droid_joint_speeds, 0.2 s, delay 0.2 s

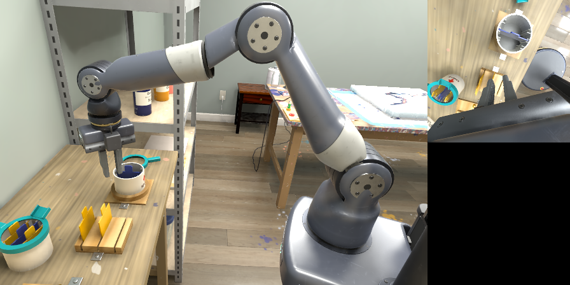R joints -16 47 58 0 75 49, 605 152 146, 0 0 -100, -55 -83 0, 20. Torso joints 511. Camera 194 591 536, 29 -83 -47, -93 -36 6

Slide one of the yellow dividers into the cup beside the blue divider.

[-0.20, 0.08, 0.05, 0.00, -0.14, 1.28, 0.82, 0.000]
